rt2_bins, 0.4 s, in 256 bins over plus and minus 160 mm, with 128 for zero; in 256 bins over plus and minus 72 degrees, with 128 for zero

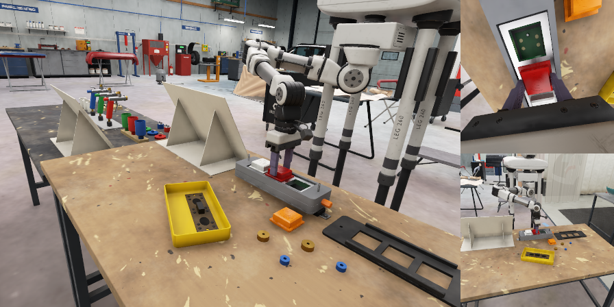R 601 7 81, 0 0 -100, 100 2 0, 52. Base. Camera 1222 463 407, -63 -69 -36, -75 65 6

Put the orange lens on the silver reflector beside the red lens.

0 128 128 132 128 128 128 107 128 128 128
